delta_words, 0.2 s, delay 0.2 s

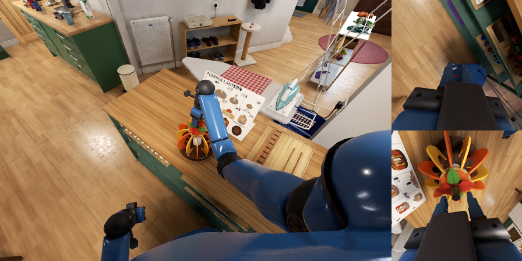R 6 646 551, -15 99 9, -50 0 -87, 47. L -252 792 153, -5 93 37, 99 0 13, 22. Base. Camera 1741, 0 80 60, 100 0 0

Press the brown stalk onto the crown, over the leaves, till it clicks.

R left 63 up 46 near 18 tipaway 10 tipleft 3 L right 0 B500500500
